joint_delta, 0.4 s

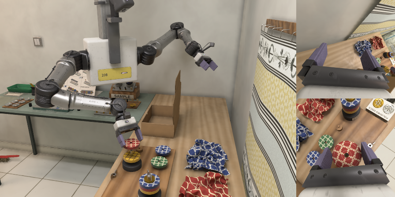R joints 78 29 -101 105 31 -65 -97, 580 -64 150, 67 13 -73, 19 -98 0, 79. L joints 56 129 -63 142 46 -35 -95, 318 531 382, 79 26 -55, 43 -88 20, 94. Torso joints 376. Base. Camera 1503 -349 706, -87 35 -34, 37 93 -1

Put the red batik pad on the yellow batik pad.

R496498499492497505499492 B500500500
